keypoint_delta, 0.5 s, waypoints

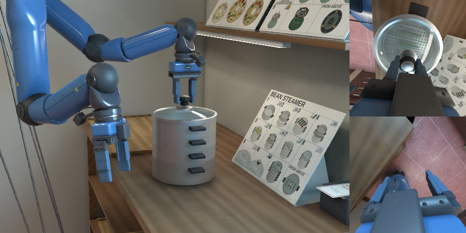R -138 388 1081, 13 98 -12, -32 -7 -95, 94. L 35 296 1519, 0 100 0, 93 0 36, 42. Base. Camera 559, 0 23 97, 100 -1 0

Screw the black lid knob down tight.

R500500500 L502503500483501445517501555 B500500500
